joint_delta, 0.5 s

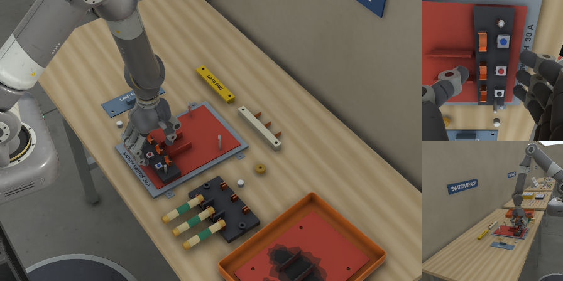R joints 7 38 17 132 -45 20 -147, 428 59 932, -3 -2 -100, -99 -14 3, 72, tips 0 -49 175, 30 46 178, 0 46 178, -30 46 178. Torso joints 909. Base. Camera 136 -1093 2293, 25 61 -75, 91 -42 -4

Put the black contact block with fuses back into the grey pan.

R602433499495606534584565t500467500i500533500m500533500r500533500 B500500500
